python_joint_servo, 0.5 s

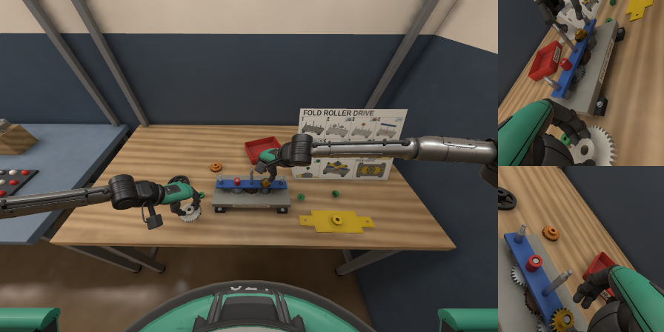R joints 87 44 -109 111 46 -47 59, 464 -63 136, -1 -1 -100, 88 48 -1, 32, tips 15 24 124, 23 70 125, 7 70 125, -10 40 66, -21 39 60. L joints 88 76 -123 123 57 -26 15, 356 205 83, -2 2 -100, -69 72 3, 24, tips 14 -26 124, 24 -65 126, 6 -65 126, -10 -43 56, -22 -41 51. Torso joints 369. Base. Head 0 47. Camera 90 1 605, 66 0 -75, 0 -100 0
right.servo_j([1.521, 0.764, -1.903, 1.936, 0.807, -0.816, 1.026])
right.gripper.move(0.032)
right.move_thumb(0.015, 0.024, 0.124)
right.move_index(0.023, 0.070, 0.125)
right.move_middle(0.007, 0.070, 0.125)
right.move_ring(-0.010, 0.040, 0.066)
right.move_little(-0.021, 0.039, 0.060)
left.servo_j([1.529, 1.324, -2.144, 2.154, 1.001, -0.451, 0.261])
left.gripper.move(0.024)
left.move_thumb(0.014, -0.026, 0.124)
left.move_index(0.024, -0.065, 0.126)
left.move_middle(0.006, -0.065, 0.126)
left.move_ring(-0.010, -0.043, 0.056)
left.move_little(-0.022, -0.041, 0.051)
torso.move(0.369)
base.move(0.000, 0.000, 0.000)
head.move(0.001, 0.821)

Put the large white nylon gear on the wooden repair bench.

right.servo_j([1.511, 0.759, -1.902, 1.931, 0.791, -0.813, 1.036])
right.move_thumb(0.015, 0.023, 0.124)
right.move_middle(0.007, 0.071, 0.124)
right.move_little(-0.020, 0.039, 0.059)
left.servo_j([1.371, 1.265, -2.128, 2.045, 0.809, -0.346, 0.391])
left.gripper.move(0.009)
left.move_thumb(0.016, -0.043, 0.119)
left.move_index(0.022, -0.057, 0.123)
left.move_middle(0.006, -0.057, 0.122)
left.move_ring(-0.011, -0.043, 0.055)
left.move_little(-0.021, -0.041, 0.051)
head.move(0.001, 0.819)
